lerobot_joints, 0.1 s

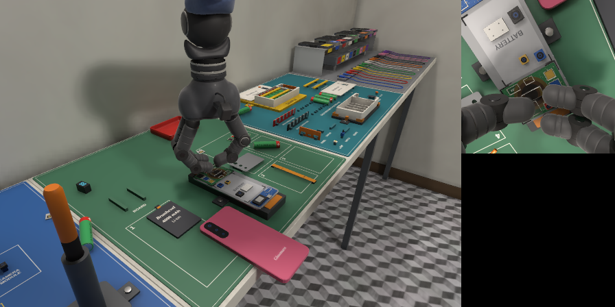R joints 127 12 -120 103 -63 31 94, 720 44 37, -1 -1 -100, 11 99 -1, 6, tips 0 -15 158, 15 13 160, -15 13 159. Torso joints 461. Base. Camera 246 230 349, 79 -38 -49, -43 -90 1
{"j1.pos": 127.3, "j2.pos": 12.2, "j3.pos": -119.5, "j4.pos": 102.6, "j5.pos": -62.6, "j6.pos": 31.3, "j7.pos": 94.3, "grip.pos": 4, "thumb_x.pos": 0.0, "thumb_y.pos": -14.7, "thumb_z.pos": 158.2, "index_x.pos": 15.2, "index_y.pos": 13.4, "index_z.pos": 160.0, "middle_x.pos": -15.2, "middle_y.pos": 13.3, "middle_z.pos": 159.5, "t1.pos": 460.7, "forward.pos": 0.0, "left.pos": 0.0, "turn_left.pos": 0.0}

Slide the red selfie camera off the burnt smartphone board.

{"j1.pos": 128.0, "j2.pos": 10.6, "j3.pos": -121.3, "j4.pos": 100.7, "j5.pos": -60.6, "j6.pos": 32.0, "j7.pos": 81.8, "grip.pos": 3, "thumb_x.pos": 0.0, "thumb_y.pos": -15.2, "thumb_z.pos": 158.4, "index_x.pos": 15.2, "index_y.pos": 13.9, "index_z.pos": 160.1, "middle_x.pos": -15.2, "middle_y.pos": 13.7, "middle_z.pos": 158.9, "t1.pos": 461.0, "forward.pos": 0.0, "left.pos": 0.0, "turn_left.pos": 0.0}
